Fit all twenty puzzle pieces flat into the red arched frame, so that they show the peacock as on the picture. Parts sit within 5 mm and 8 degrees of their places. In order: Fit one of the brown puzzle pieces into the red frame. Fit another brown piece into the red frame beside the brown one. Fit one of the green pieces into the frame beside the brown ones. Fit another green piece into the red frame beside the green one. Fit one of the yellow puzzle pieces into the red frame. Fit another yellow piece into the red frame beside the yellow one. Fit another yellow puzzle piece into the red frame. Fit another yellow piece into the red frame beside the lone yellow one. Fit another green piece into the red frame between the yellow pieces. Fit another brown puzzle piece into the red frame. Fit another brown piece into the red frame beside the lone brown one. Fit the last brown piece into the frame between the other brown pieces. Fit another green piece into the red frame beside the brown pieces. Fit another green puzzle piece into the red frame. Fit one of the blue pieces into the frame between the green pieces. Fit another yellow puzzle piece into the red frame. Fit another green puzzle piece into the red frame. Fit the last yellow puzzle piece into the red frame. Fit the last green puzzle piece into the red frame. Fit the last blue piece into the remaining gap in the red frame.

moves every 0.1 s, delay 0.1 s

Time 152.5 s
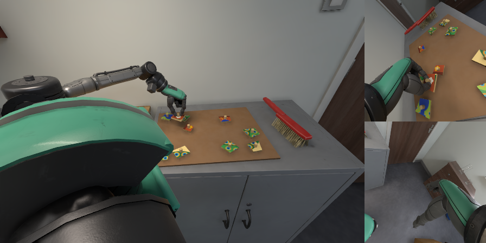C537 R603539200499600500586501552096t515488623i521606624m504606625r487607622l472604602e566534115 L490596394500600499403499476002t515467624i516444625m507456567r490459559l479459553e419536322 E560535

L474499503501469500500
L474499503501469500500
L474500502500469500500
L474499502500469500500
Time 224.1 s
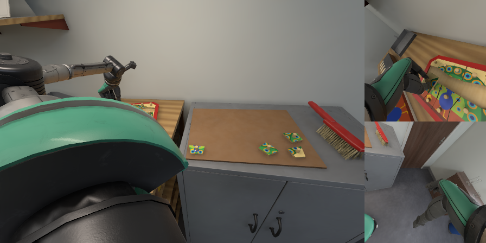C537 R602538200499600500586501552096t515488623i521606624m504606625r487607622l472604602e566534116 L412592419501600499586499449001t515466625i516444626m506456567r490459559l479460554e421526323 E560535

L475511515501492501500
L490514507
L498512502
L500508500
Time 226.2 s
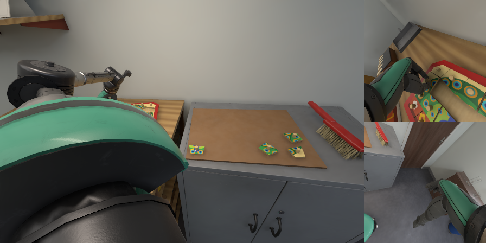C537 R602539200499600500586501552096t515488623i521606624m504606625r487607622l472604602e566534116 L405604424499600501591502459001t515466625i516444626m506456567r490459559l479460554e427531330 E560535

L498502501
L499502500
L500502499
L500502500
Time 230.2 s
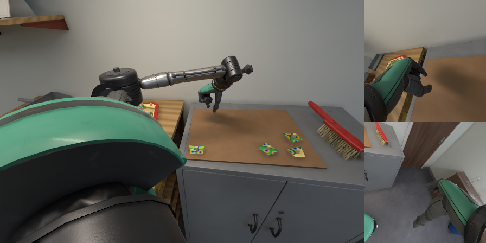C537 R603539200499600500586501552096t515488623i521606624m504606625r487607622l472604602e566534116 L535592393500600500547500412015t515474625i515432626m507456574r490460566l479461560e463543347 E560535

L550499481500508500500
L550500480500508500500
L549500480500507500500
L549500479500507499500
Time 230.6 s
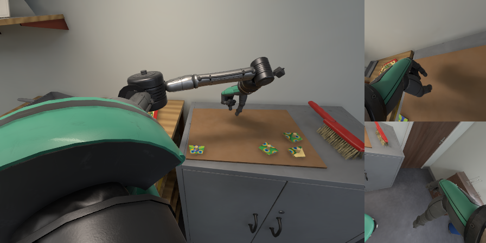C537 R602538200499600500586501552096t515488623i521606624m504606625r487607622l472604602e566533116 L556591384499600500537500407015t515474625i515432626m507456574r490460566l479461560e481546348 E560535

L549500479500508499500
L549500478500508500500
L548500477501508500500e540498489
L548500477501508499500
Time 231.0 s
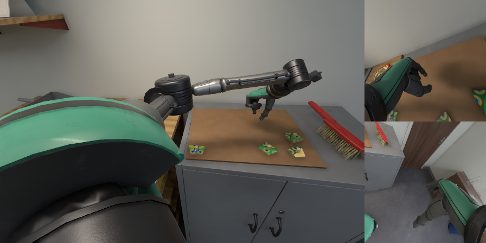C537 R602538200499600500586501552096t515488623i521606624m504606625r487607622l472604602e566533116 L578592375499600500525500403015t515474625i515432626m507456574r490460566l479461560e499547344 E560535

L548499477500507499500
L547501476500507500500
L544506477500507499500
L538511480500506499500
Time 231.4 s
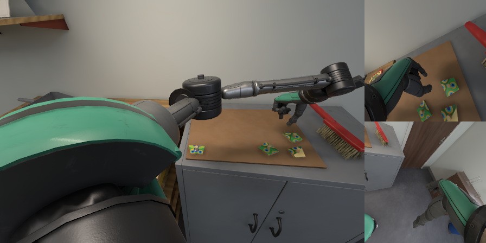C537 R602538200499600500586501552096t515488623i521606624m504606625r487607622l472604602e566533116 L598593364499600499515500401015t515474625i515432626m507456574r490460566l479461560e516547335 E560535

L522515489
L507516497501502499500
L499514500
L499509501500500500500
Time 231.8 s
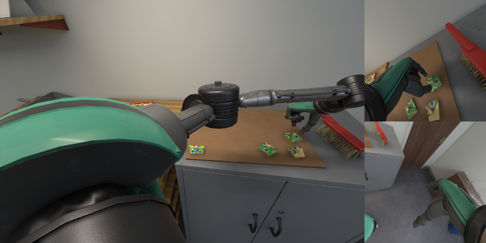C537 R602538200499600500586501552096t515488623i521606624m504606625r487607622l472604602e566533116 L604599361500600500511500401015t515474625i515432626m507456574r490460566l479461560e521550331 E560535

L499505501
L500503500
hold
hold
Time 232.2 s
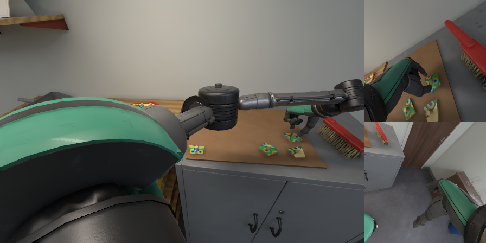C537 R602539200499600500586501552096t515488623i521606624m504606625r487607622l472604602e566533116 L604601362499600500511500401015t515474625i515432626m507456574r490460566l479461560e521551331 E560535

hold
L500508500t500493500i500506500
L501514500
L501515500t500494500i500507500
L500511500t500494500i501507500
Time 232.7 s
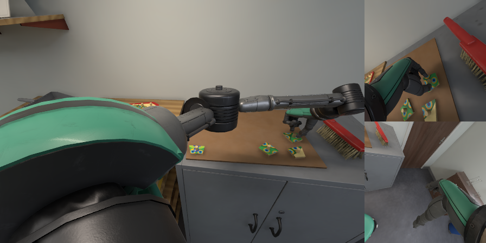C537 R602538200499600500586501552096t515488623i521606624m504606625r487607622l472604602e566533116 L605604362499600500511500401007t515468625i515437626m507456574r490460566l479461560e522553330 E560535

L499506500t500494500i501507500
Lt500494499i501507499
Lt500497499i501505499
Lt500493497i501509497m500500498r500500498l500500498
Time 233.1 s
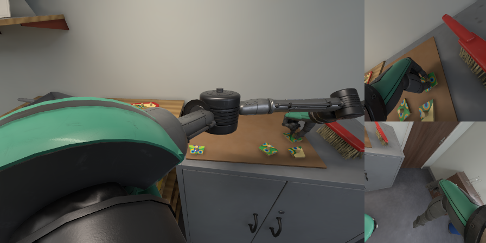C537 R602538200499600500586501552096t515488623i521606624m504606625r487607622l472604602e567534116 L605606362500600500511500401002t515465625i516442626m507456573r490460565l479461559e522553330 E560535

Lm500500497r500500497
Lt501491497m500500497r500500497l501500497
Lt501492498m500500497r500500497
Lm500500497r500500497l501499498
L500501499
L500494499m500500497r500499498l500499498e499495501
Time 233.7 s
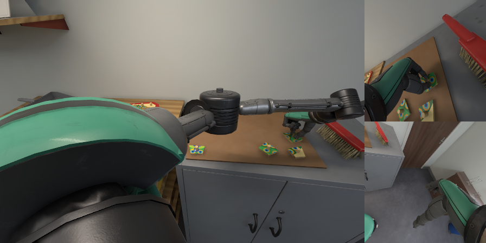C537 R602538200499600500586501552096t515488623i521606624m504606625r487607622l472604602e567534116 L605606362500600500511501401001t515465625i516443626m507456569r490460561l479460556e522553330 E560535

L499484500e498490504
L494470502e493486509
L486464504
L470472510
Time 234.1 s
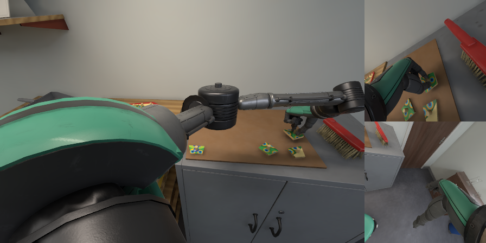C537 R602539200499600500586501552096t515488623i521606624m504606625r487607622l472604602e566533116 L603597362500600500511500401001t515465625i516443626m507456567r490459560l479460554e518548334 E560535

L455488515499501500500
L448497518499502500500
L446499518
L446500518499501500500
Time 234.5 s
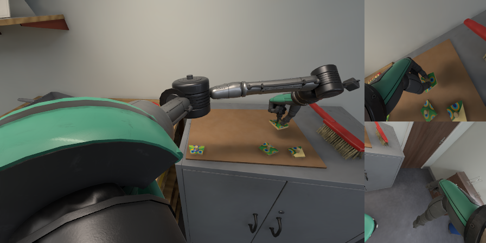C537 R602538200499600500586501552096t515488623i521606624m504606625r487607622l472604602e566533115 L584592368500600500509500400001t515465625i516443626m507456567r490459560l479460554e497548344 E560535

L447500517e446492513
L447500517500501501500e446490508
L447499518500501501500
L447500518499501500500
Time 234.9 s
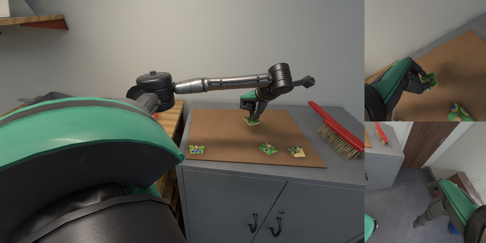C537 R603539200499600500586501552096t515488623i521606624m504606625r487607622l472604602e566533116 L561592376500600500508500400001t515465625i516443626m507456567r490459560l479460554e473545348 E560535

L447500518499501500500
L447499517500502501500
L447499517
L447500517
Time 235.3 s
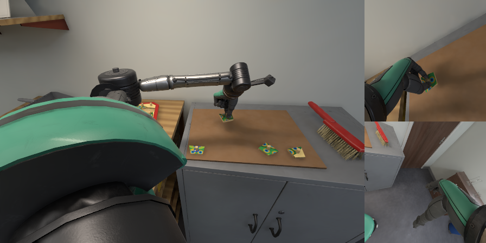C537 R603539200499600500586501552096t515488623i521606624m504606625r487607622l472604602e566534115 L538592384500600500506500400001t515465625i516443626m507456567r490459560l479460554e451540344 E560535

L448499518499501500500
L447499517
L447499517500501500500
L447500517500501500500e466487475
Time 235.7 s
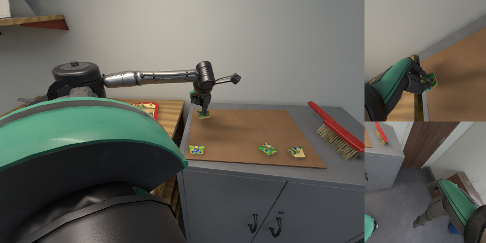C537 R603539200499600500586501552096t515488623i521606624m504606625r487607622l472604602e566534115 L514592391500600499505499400001t515465625i516443626m507456567r490459560l479460554e433531335 E560535

L448500517500501500500e469489474
L448499518500501500500
L447500518
L447500518500501500500
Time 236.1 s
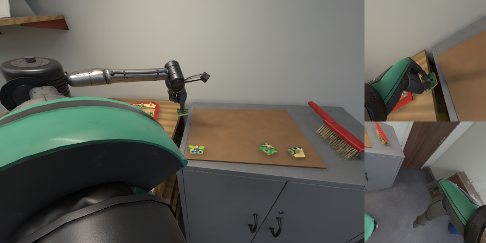C537 R602539200499600500586501552096t515488623i521606624m504606625r487607622l472604602e566534116 L491592399500600499503499400001t515465625i516443626m507456567r490459560l479460554e422526324 E560535

L447499517
L447499517500501500500
L448499517500501500500
L448499517500501500500
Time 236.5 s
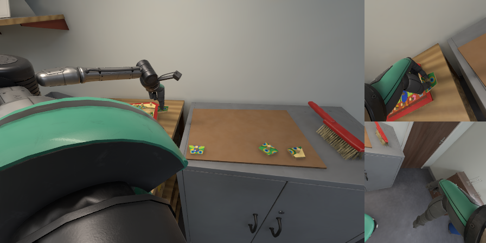C537 R603539200499600500586501552096t515488623i521606624m504606625r487607622l472604602e566534116 L468592407500600499501499400001t515465625i516443626m507456567r490459560l479460554e416523316 E560535

L448500517500501500500e492503489
L447500518501501500500
L447500518501501500500
L447499517500501501500
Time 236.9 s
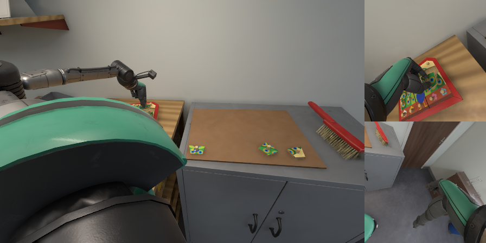C537 R603539200499600500586501552096t515488623i521606624m504606625r487607622l472604602e566534116 L445592415500600499499499400001t515465625i516443626m507456567r490459560l479460554e413525313 E560535

L448500517500502501500
L449503517
L453506515500501500500
L469511510
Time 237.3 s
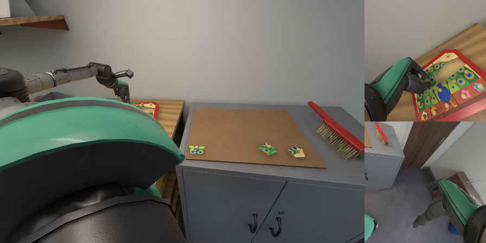C537 R603539200499600500586501552096t515488623i521606624m504606625r487607622l472604602e566534116 L422593422500600499497499400001t515465625i516443626m507456567r490459560l479460554e414530316 E560535

L487514504
L497512501
L501509500
L501505500
